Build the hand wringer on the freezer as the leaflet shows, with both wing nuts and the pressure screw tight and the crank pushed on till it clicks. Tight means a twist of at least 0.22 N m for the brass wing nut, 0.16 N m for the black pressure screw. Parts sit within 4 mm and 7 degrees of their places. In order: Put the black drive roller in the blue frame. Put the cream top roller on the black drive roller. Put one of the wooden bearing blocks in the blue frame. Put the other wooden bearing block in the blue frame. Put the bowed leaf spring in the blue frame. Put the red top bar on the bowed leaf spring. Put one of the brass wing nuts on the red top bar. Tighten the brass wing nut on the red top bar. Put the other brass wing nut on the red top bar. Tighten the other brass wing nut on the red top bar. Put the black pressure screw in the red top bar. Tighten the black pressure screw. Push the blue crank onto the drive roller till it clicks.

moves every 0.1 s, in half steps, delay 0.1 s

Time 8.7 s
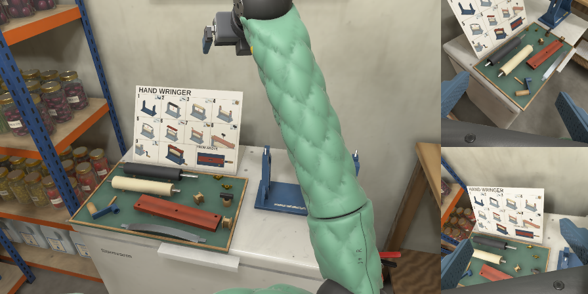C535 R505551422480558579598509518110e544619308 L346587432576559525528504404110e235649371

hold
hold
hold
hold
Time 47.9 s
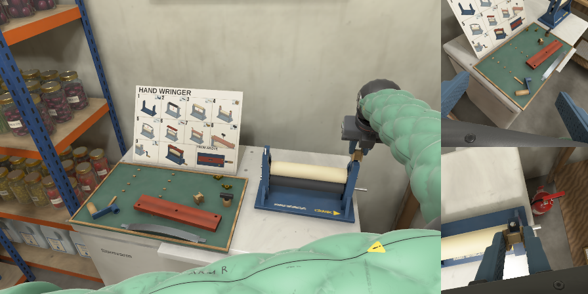C535 R589629421512592538596499474024e548551280 L346587431577559525528504404110e235649371

R498524498
R498524498
R498530498
R498534496
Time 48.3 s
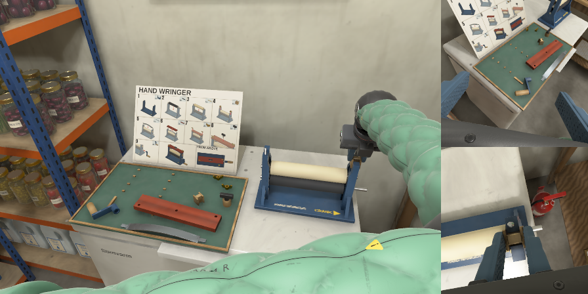C535 R589634421512592539597499474024e548552281 L346587431577559525528504404110e235649371

R498534498
R498524498500500500513
R498510498
hold
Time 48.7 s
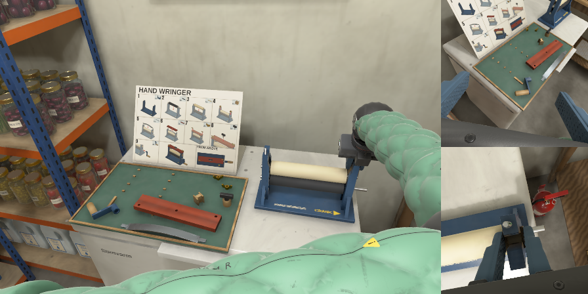C535 R589641421512592539597499474024e549554282 L346587431576559525528504404110e235649371

hold
hold
hold
R496474492
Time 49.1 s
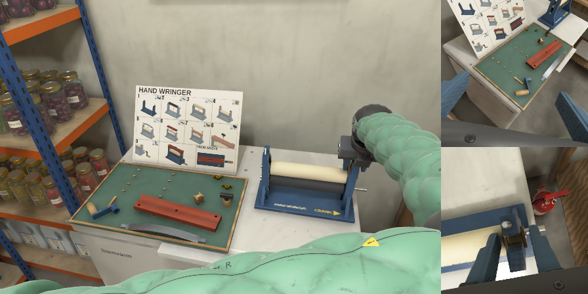C535 R589641421512592538597499474037e549554282 L346587431577559525528504404110e235649371

R495452488
R493424484
R483410481
R463406486502494500500
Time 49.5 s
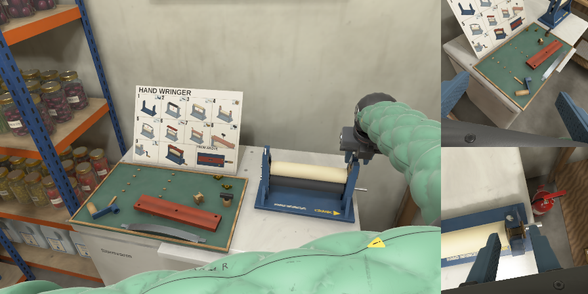C535 R588629418512592538596499474037e547548278 L346587431577559525528504404110e235649371

R438414493504486500500e497490482
R418428502504480502500
R406438505504476502500
R396446507504474502500
